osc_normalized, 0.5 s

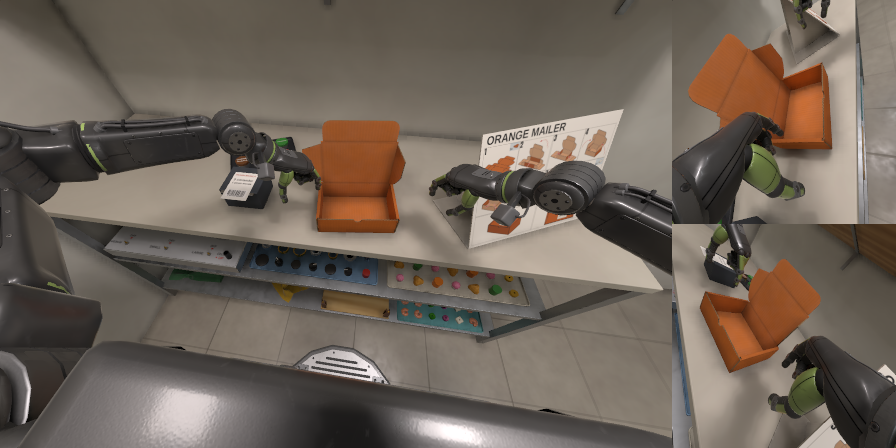R 493 -192 1008, 20 16 -97, 71 65 26, 29, tips 15 16 124, 15 77 125, 6 43 74, -10 41 66, -22 39 59. L 498 159 984, 0 0 -100, -62 79 0, 55, tips 15 1 124, 15 -94 125, 6 -44 74, -10 -41 66, -21 -39 60. Base. Head 8 54. Camera 95 11 1413, 59 8 -81, 14 -99 0

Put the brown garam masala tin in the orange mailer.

[0.002, 0.001, -0.001, 0.000, 0.000, 0.000, 0.39, 0.000, 0.000, 0.000, 0.000, 0.000, 0.000, 0.000, 0.000, 0.000, 0.000, 0.000, 0.000, 0.000, 0.000, 0.000, 0.147, 0.544, 0.057, 0.001, 0.003, 0.487, -0.14, 0.000, 0.000, 0.000, 0.000, 0.000, 0.000, 0.000, 0.000, 0.000, 0.000, 0.000, 0.000, 0.000, 0.000, 0.000, 0.000, 0.000, 0.000, 0.000, 0.000]
